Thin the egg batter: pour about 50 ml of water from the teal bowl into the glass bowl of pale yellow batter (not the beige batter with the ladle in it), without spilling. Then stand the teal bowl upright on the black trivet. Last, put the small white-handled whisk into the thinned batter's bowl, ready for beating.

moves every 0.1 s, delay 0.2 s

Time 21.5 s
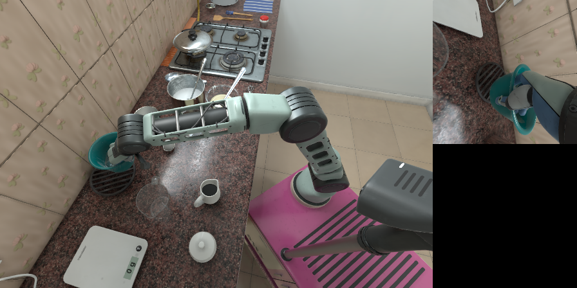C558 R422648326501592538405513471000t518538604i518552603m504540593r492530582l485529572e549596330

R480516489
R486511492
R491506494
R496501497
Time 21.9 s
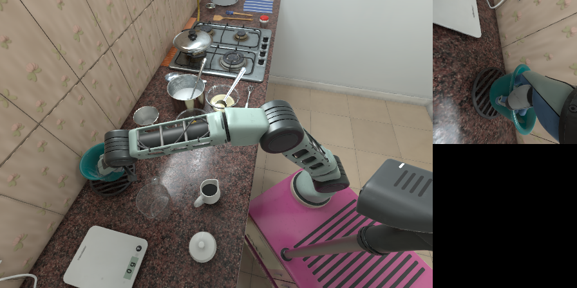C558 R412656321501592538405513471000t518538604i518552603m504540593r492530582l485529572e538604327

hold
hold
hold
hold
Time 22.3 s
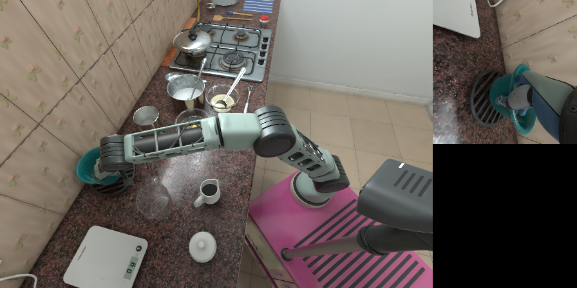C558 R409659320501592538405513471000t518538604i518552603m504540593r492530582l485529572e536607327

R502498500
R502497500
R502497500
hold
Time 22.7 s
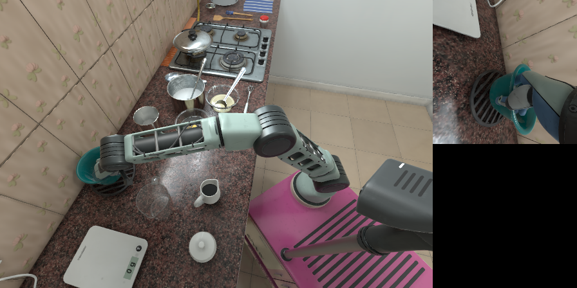C558 R409659320501592538405513471000t518538604i518552603m504540593r492530582l485529572e536607327

hold
hold
hold
hold
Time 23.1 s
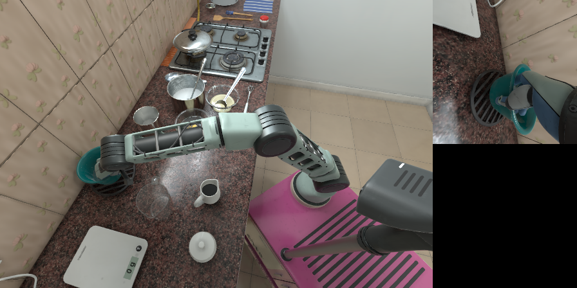C558 R409659320501592538405513471000t518538604i518552603m504540593r492530582l485529572e536607327

hold
hold
hold
hold
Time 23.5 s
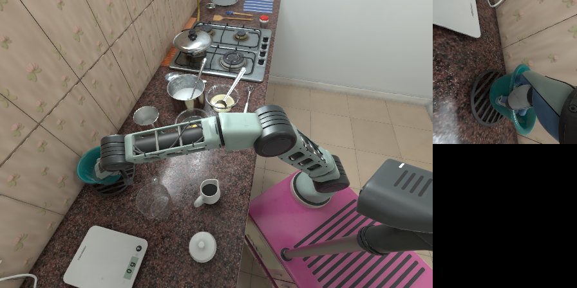C558 R409659320501592538405513471000t518538604i518552603m504540593r492530582l485529572e536607327

R501500500501500501500
R501503500
R501505499501499500500
R500506500
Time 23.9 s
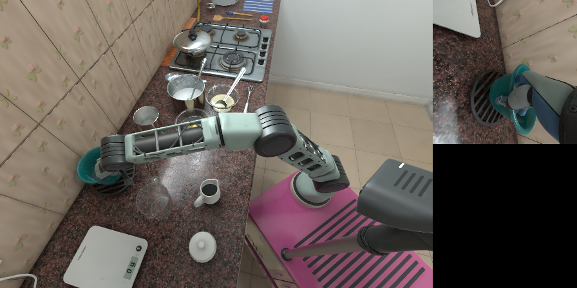C558 R409659320501592538405513471000t518538604i518552603m504540593r492530582l485529572e536607327

R500507500501499501500
R500507500502499501500
R500504499
R501503500
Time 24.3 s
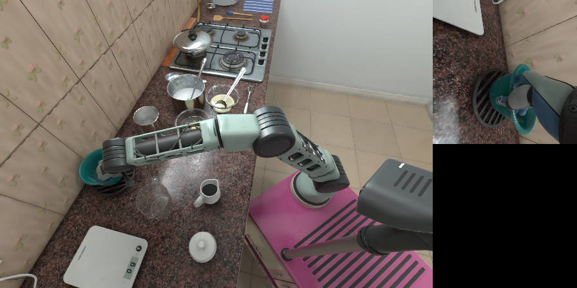C558 R409663320501592539406513470000t518538604i518552603m504540593r492530582l485529572e535607326

R501501500
hold
hold
R501501500500499499500t495524487i500490496m502494495
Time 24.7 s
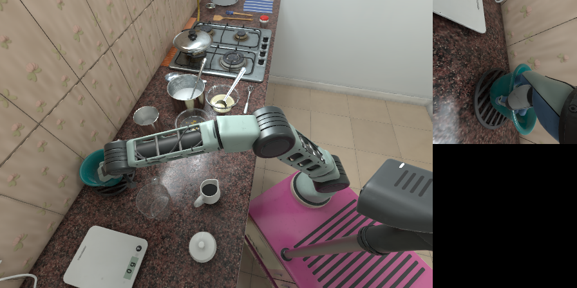C558 R409664320500591540406513470000t518538604i518552603m504540593r492530581l485529572e535608326

Rt497508497i500497499m501498498r500499500
R501501500500500500500t500499500i500501500m500501500r500501500
Rt499498500i500502500m500502501r499502501l499502501
Rt499497500i500503500m499503501r499504501l499503502
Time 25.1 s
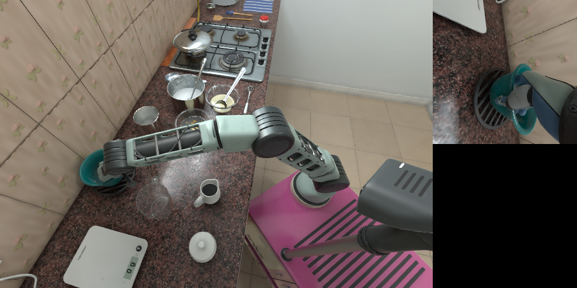C558 R408664320500592540406514469000t519538604i518552603m505540593r492529581l485529572e535608326

Rt499496500i500504501m499504501r499504502l499503502
Rt497478500i500516502m498517508r498515512l496518515
Rt496475500i500525501m498524509r498528517l495525518
Rt495481500i500526500m500520508r498525514l495528514
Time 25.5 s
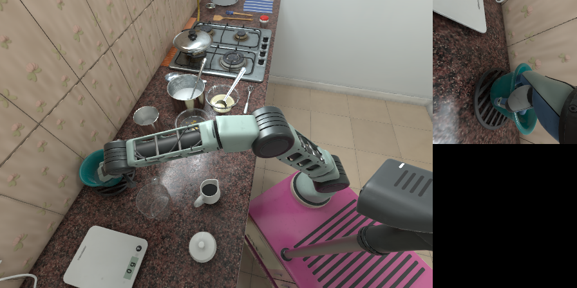C558 R408665320500592540406514469002t519535604i518555603m504543594r491533582l484532573e535608326

Ri499519498r500518507l498521505
Rt498497500r500510503l499511500
Ri499503499m501501501r500507502l499508499
R502492499i500499500m501501501
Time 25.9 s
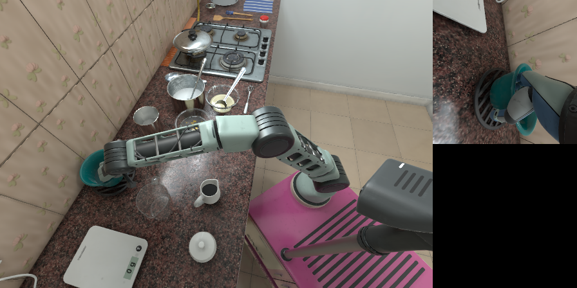C558 R408665320500592540406514469052t514511605i518585604m502567604r489561600l478562593e535608326

R503482497i500496501r500502500
R504472496i501491501r500501500
R506467497i501489502
R516466499499502501500i500489501
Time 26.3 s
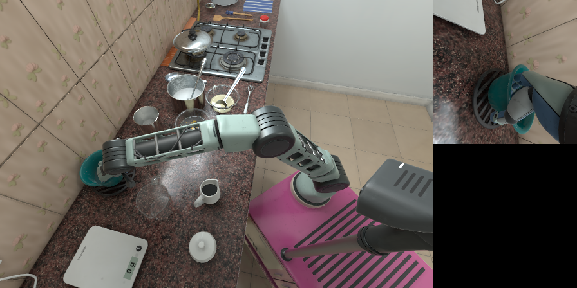C558 R409660320500592540406514469054t513510605i517585604m504568605r489568602l477570592e536607326

R530466501497504502500i500491501
R541468504496505503500i500493500
R548470506496506503500
R550474509496506502500
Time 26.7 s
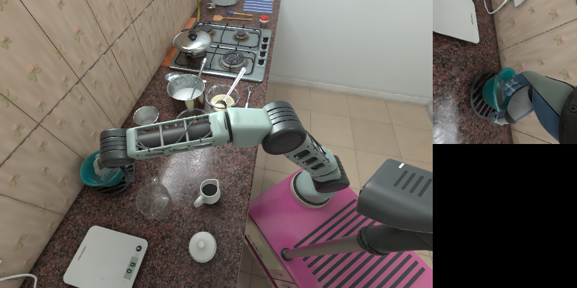C558 R415648319500592538405512471048t513510605i518573606m504568606r489569602l477570592e543601327

R550477513495506502500
R549482519495506503500
R549487525496506503500
R546492530496506502500
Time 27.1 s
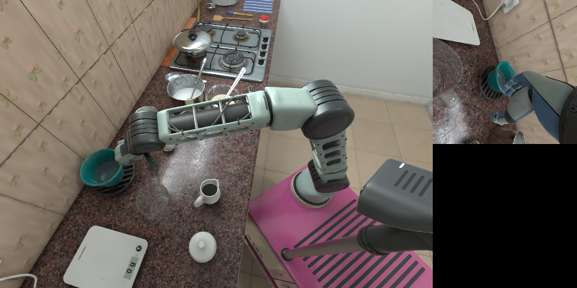C558 R439636324499595532402506480046t513510605i518569605m504568606r489569602l477570592e571584330

R543497533496505501500
R542499536497505501500
R541500537497505502500
R541500537497505502500
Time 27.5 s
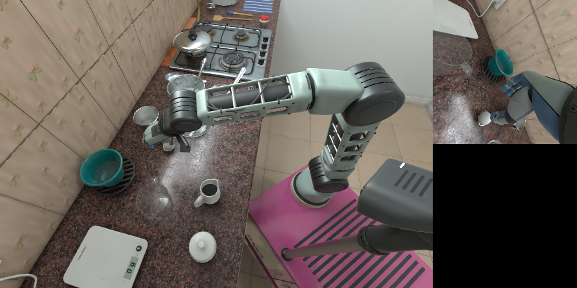C558 R456634336498596526401502487046t513510605i518569605m504568606r489569602l477570592e586579332

R542500537497505502500
R541500536496504502500
R541500536496504502500
R541500537497505502500
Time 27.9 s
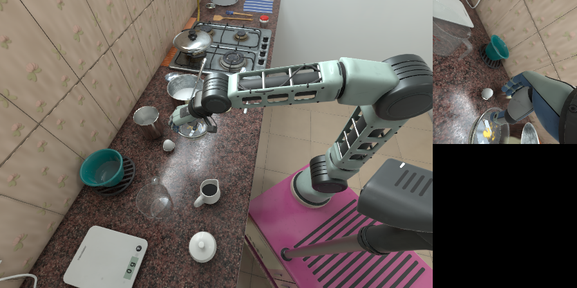C558 R474635352497597522400498495046t513510605i518569605m504568606r489569602l477570592e604576333

R541501536497505501500
R540501536497505501500
R541500537497505502500e528501500
R541500536497505502500
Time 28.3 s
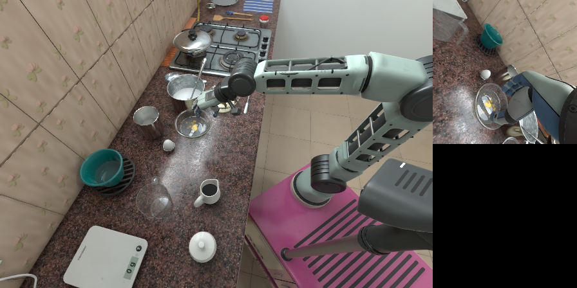C558 R492636368495598517400495502046t513510605i518569605m504568606r489569602l477570592e619575331

R541501536497505502500
R541501537497505502500
R540502536496504502500
R541505536496505502500
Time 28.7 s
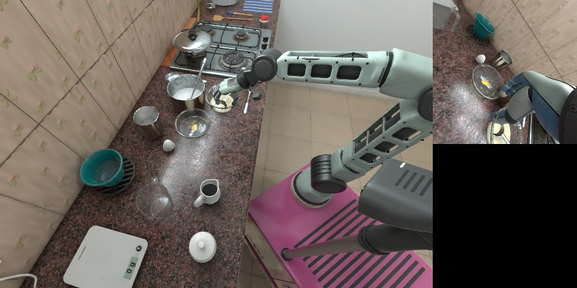C558 R510636384493599512401492510046t513510605i518569605m504568606r489569602l477570592e631576330

R539511535497505501500
R536519534498504501500
R533528532498504501500
R528533528498504501500
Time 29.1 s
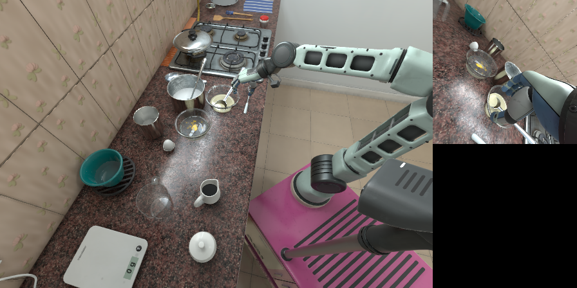C558 R527639400490599507402489517046t513510605i518569605m504568606r489569602l477570592e638577330

R525536525498503501500
R520531520499502501500
R514523514499501500500
R508513507499501500500
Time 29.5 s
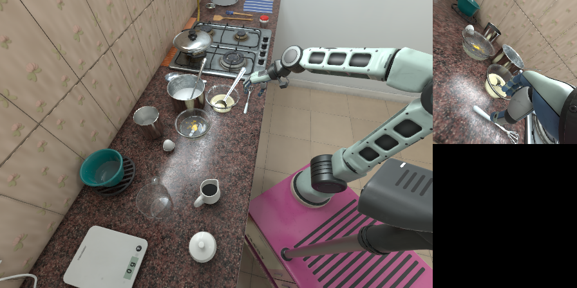C558 R540653413488599504403488523046t513510605i518569605m504568606r489569602l477570592e637577334

R503504502
hold
hold
R500499499
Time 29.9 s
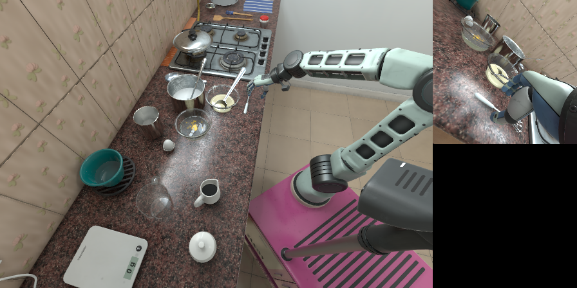C558 R544660417488599503404487524046t513510605i518569605m504568606r489569602l477570592e635576336

hold
hold
R499500498
hold
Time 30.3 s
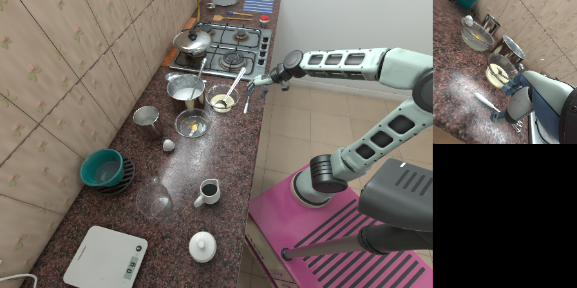C558 R544660417488599503404488524046t513510605i518569605m504568606r489569602l477570592e635576336

hold
hold
Rt500499500i500502500m500499499
Rt499494501i498507501m500487493r500492498l501498500
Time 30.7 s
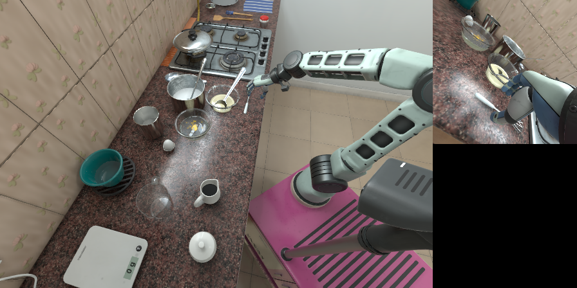C558 R544660417488599503404488524046t513510605i518569605m504568606r489569602l477570592e634576336

Rt500486500i497514500m501473478r501474486l503482498
Rt500483498i496516498m501474468r502468470l505465483
Rt500486498i497512498m503484470r502476461l504468467
Rm501495480r502491472l502483464
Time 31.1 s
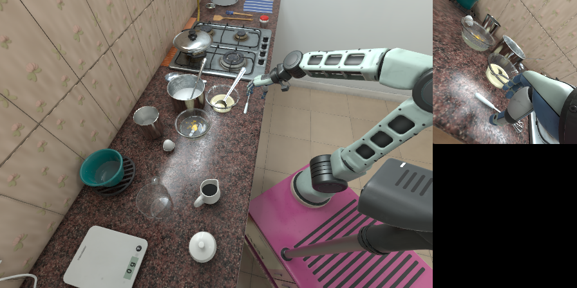C558 R544660417488599503404488524049t512503605i516577606m502552596r489557598l478564592e634576336

Rm500498493l501497479
Rm500499496r500500495l501500493
Rr500500496l500501496
Rm500500498
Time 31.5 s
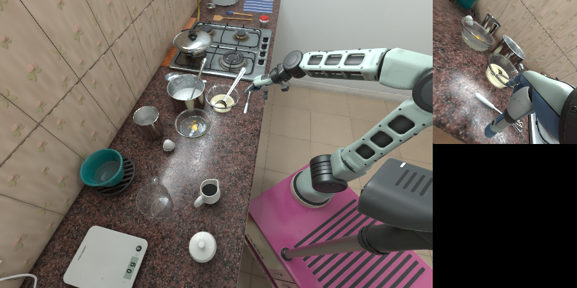C558 R544660417488599503404488524061t512490603i513589604m505537565r492533559l482532553e634576336

Rl500500499
Rt500501500i499496501l501500500
R498503500t500508501i499489498
R497508501t500511497i500484490
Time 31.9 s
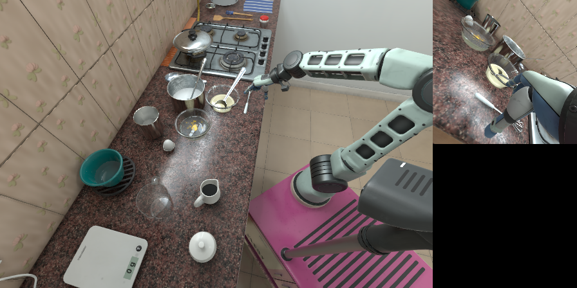C558 R544660417488599503404488524061t512489603i513589604m505536563r492533556l482533550e634576336

R496511501t500514491i500486487
R496511502t500513487i501490490
R496511502t500511490i501490496e490499506
R496512502t501511494i502490499
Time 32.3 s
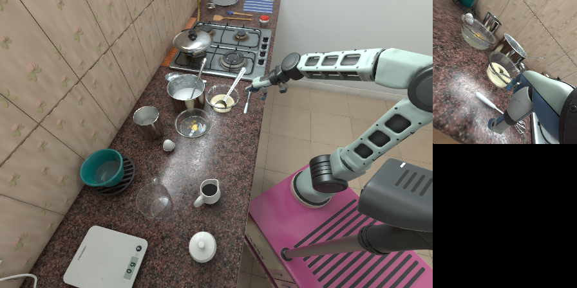C558 R543664417488599503404488524039t513502601i513571595m505536563r492533556l483533550e631576337

R496512502t501510498i501495500
R496511502t501504499i501497500
R496511501t500501500i500498500
R495511501
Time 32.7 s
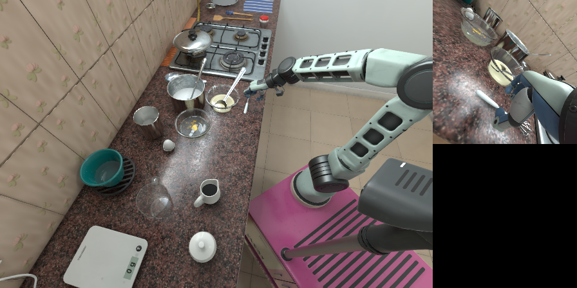C558 R541669419488599503404488524019t514516591i514560592m505536563r492533556l483533550e625576340

R496511502501500499500t500503500
R496511501t500502499i500497499m500500499l500500499
R496510501500500500500t501500500i499500500
R496510501t501500500i500501500
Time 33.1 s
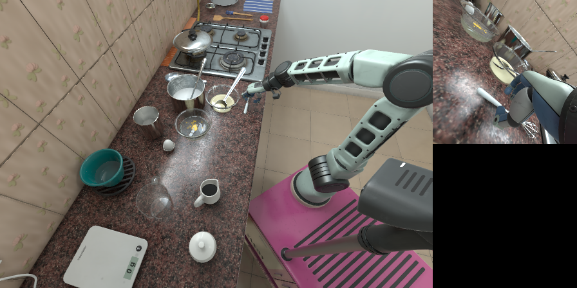C558 R539674420488599503404488524017t514518591i514558592m505536563r492533556l483533550e617575340

R497510500t500501500m500500501
R496511500
R496510500
R496509500
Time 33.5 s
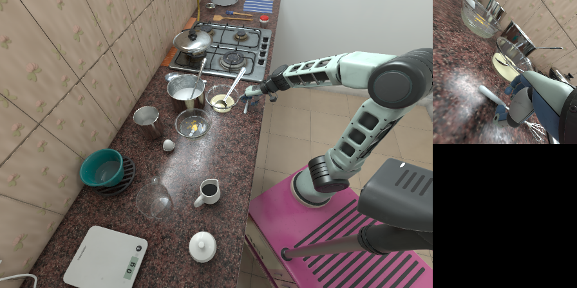C558 R537679420488599503404488524015t514519590i514558591m505536562r492533555l482533550e609575340

R497506500
hold
hold
hold
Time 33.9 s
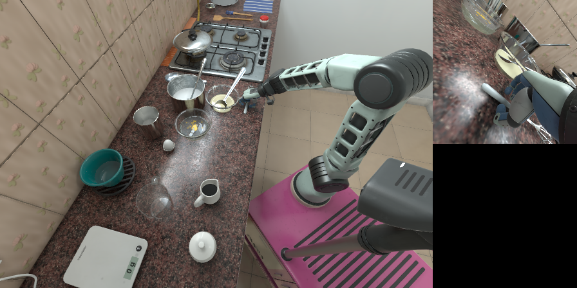C558 R535683421488599503404488524014t514520590i514558591m505536563r492533555l482533550e601576341

hold
R501500499
R501502499
R501503499
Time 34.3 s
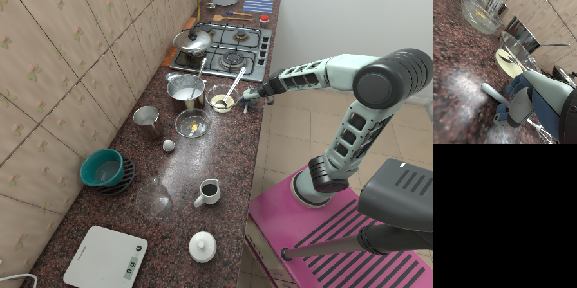C558 R535684421488599503404488524014t514520590i514558591m505536563r492533555l482533550e601576341

R501504499
R501505499
R500498499t500500501
hold
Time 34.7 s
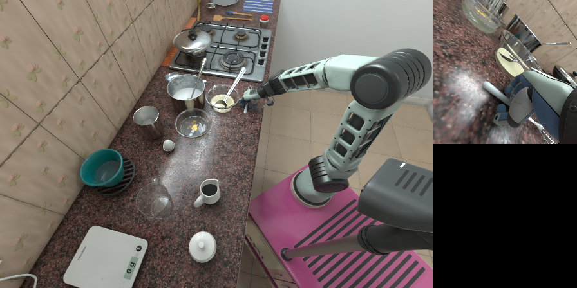C558 R536685421488599503404488524014t514521589i514558591m505536563r492533555l482533550e599577341

hold
hold
hold
hold
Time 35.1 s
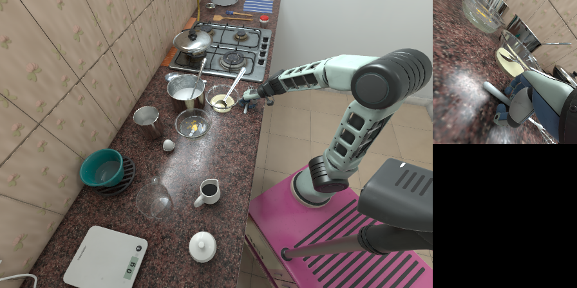C558 R536685421488599503404488524014t514521590i514558591m505536563r492533555l482533550e600576341

R500498499t500505500i500495500
R500497499
Ri501495500
Ri501495500
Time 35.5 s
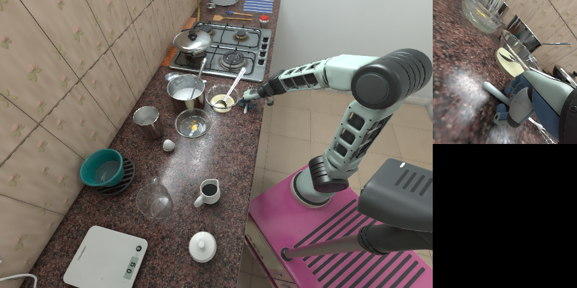C558 R536684421488599503404488524012t514522590i514557591m505536563r492533555l482533550e600576341

Ri501495500
Rt500501500i500495500
Rt500502500i500495500
Rt500503500i500495500
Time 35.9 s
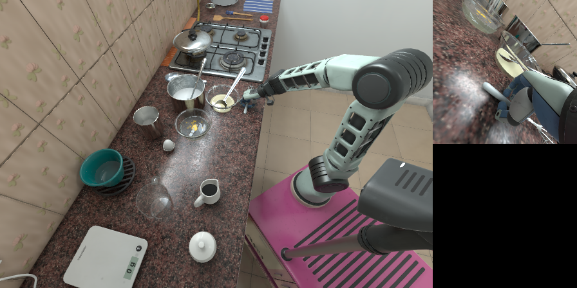C558 R536684421488599503404488524005t514526590i515551592m505536563r492533555l482533550e601576341

Rt500499500i500499500
Rt501502499i501497498m500500499r500501499
Rt501504498i501495497m500500497r500500497l500500498
hold
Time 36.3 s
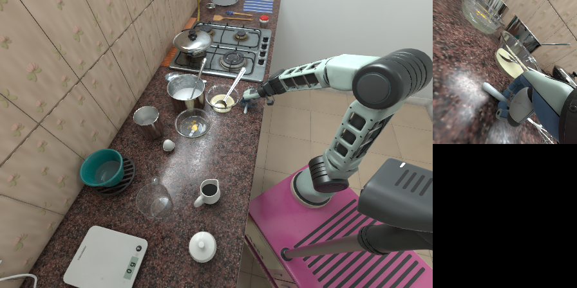C558 R536684421488599503404488524002t514527591i515547592m505536563r492533555l482533550e601576341

Rt501506498i501495498m500500497r500500498l500500498
Rm500500497r500500498l501500498
Rt500504498r500500498
R501499499m500500497r500500498l500500498
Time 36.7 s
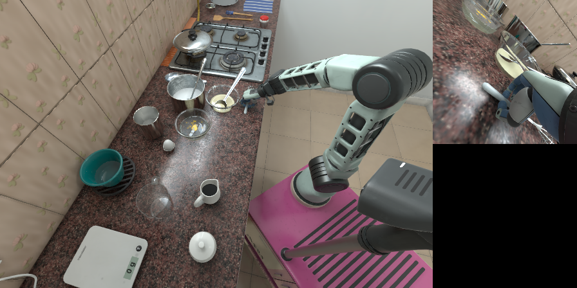C558 R536684421488599503404488524001t515527590i516546591m505536560r492533553l482533548e601576341

R501495499
R501489499
R502484499t501505499m500501499r499501499l500501499
R503479499
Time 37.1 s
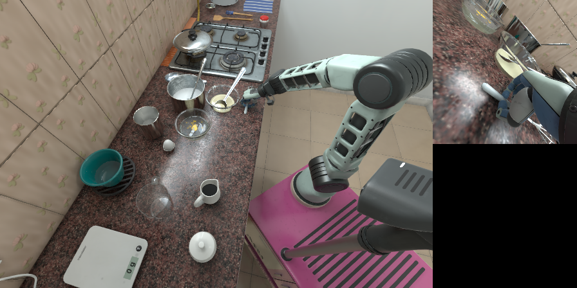C558 R536683421488599503404488524000t514528590i516546592m505536556r492533550l482533545e602576341

R505472498i500495497m500501498r500501498l500501499
R507466497
R507461496500499500500
R506459493499499500500m500500499r500501499l500501499
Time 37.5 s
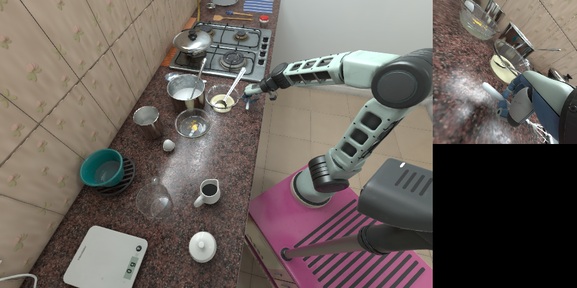C558 R537674420488599503404488524001t514528590i516546592m505537555r492534549l482534544e614575340

R498461486498498500500
R489466478497497501500
R480475471495496500500
R473481466494495500500
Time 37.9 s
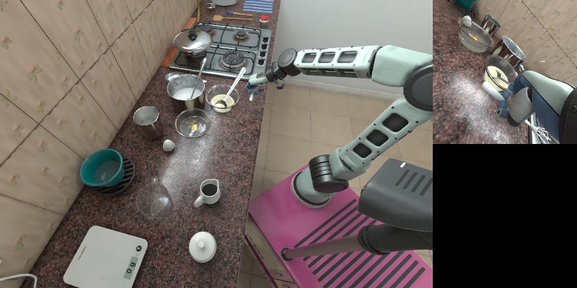C558 R539658417488599501403488523001t515528591i516545592m505538553r492535548l482535543e631576338

R469487464494494500500
R469489465494494501500
R468490464493494500500
R468491466493494500500
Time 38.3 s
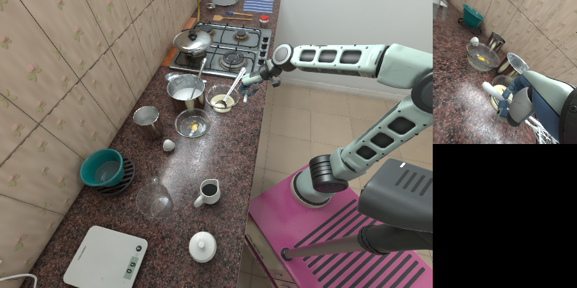C558 R528649403489599493402490517001t515528591i516545592m505538553r492535548l482535543e632576337

R467494468493494501500
R467497469493494501500
R466499471493494500500
R467501472493493500500
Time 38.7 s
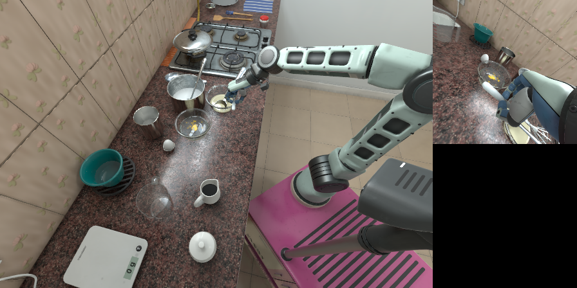C558 R514646388490598482401491509001t515528591i516545592m505538553r492535548l482535543e625575337

R466502473492493500500
R466503474492494501500
R465504474493494501500
R466503474493493500500
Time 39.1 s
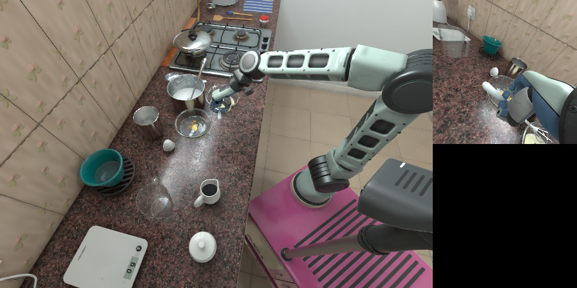C558 R499646376492595470400492499001t515528591i516545592m505538553r492535548l482535543e611575337

R469503476493494500500
R472503479494495501500e468505495
R478502483495496501500
R485501487496497500500
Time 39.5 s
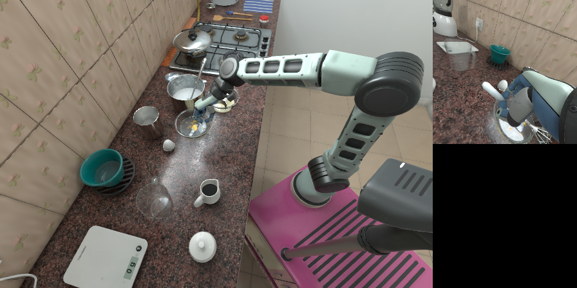C558 R484648365495591460401491491001t515528591i516545592m505538553r492535548l482535543e596577337

R494500495
hold
R501499499
hold
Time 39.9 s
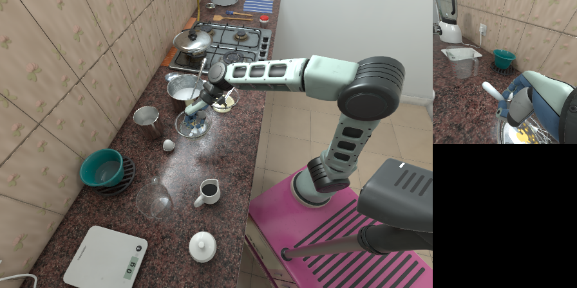C558 R477649360497589454401490487001t515528591i516545592m505538553r492535548l482535543e588578335

hold
hold
hold
hold
